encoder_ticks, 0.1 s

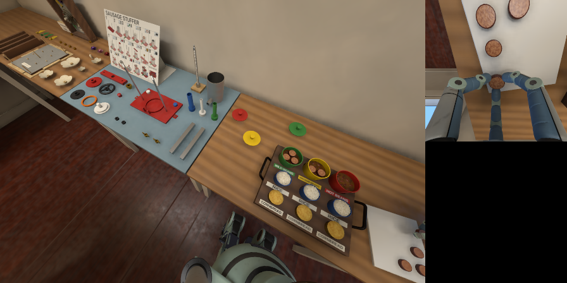R joints 48 32 91 10 51 -113, 345 -399 49, 0 0 -100, 50 86 0, 25, tips 0 -19 146, 18 10 146, -19 11 146. Torso joints 203. Base. Camera 33 242 613, 42 24 -88, 50 -87 0
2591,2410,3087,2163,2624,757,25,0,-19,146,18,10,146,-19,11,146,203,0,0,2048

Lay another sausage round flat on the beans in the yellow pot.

2578,2353,3106,2163,2657,775,10,0,-14,144,11,7,143,-11,7,143,203,0,0,2048
